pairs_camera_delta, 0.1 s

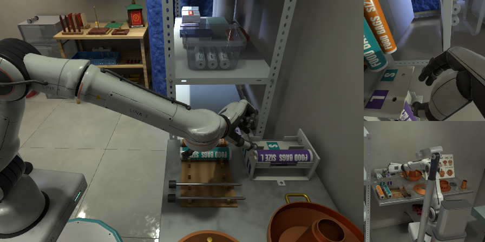R 227 51 782, 75 45 47, 1 -73 68, 53, tips 21 29 176, 34 103 178, 9 104 177, -14 57 93, -30 55 84. Base. Camera 653, -1 -81 -59

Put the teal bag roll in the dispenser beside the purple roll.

position x=-51 y=+2 z=+16 rotation rx=+2.5 ry=-0.1 rz=+0.1 grip=+1 thumb thumb_x=+0 thumb_y=+0 thumb_z=+0 index index_x=+0 index_y=+0 index_z=+0 middle middle_x=+0 middle_y=-1 middle_z=+0 ring ring_x=+0 ring_y=+0 ring_z=+0 little little_x=+0 little_y=+0 little_z=+0 | base forward=+0 left=+0 turn_left=+0.0
